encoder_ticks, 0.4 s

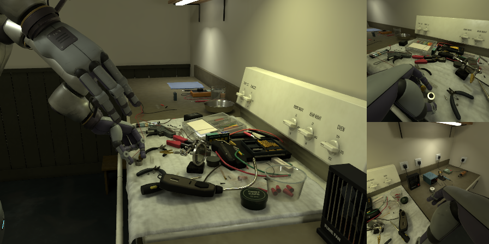R joints -39 -4 113 -55 71 129, 434 -210 266, 42 33 -85, 43 -89 -14, 106, tips 16 -12 136, 28 115 137, 6 116 138, -18 116 134. L joints -27 27 113 90 -30 -30, 514 38 23, 32 -52 -79, -78 -62 9, 12, tips 16 -27 137, 25 -74 138, 5 -37 98, -11 -30 88. Camera 381 -801 390, 30 91 -30, 95 -32 0
1600,2005,3333,1422,2859,3513,106,16,-12,136,28,115,137,6,116,138,-18,116,134,1743,2350,3334,3072,1706,1704,12,16,-27,137,25,-74,138,5,-37,98,-11,-30,88

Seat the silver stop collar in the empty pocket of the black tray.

1600,2005,3333,1422,2859,3513,106,16,-12,136,28,115,137,5,116,138,-18,116,134,1745,2364,3335,3043,1706,1735,12,16,-27,137,25,-75,138,5,-36,99,-11,-31,89
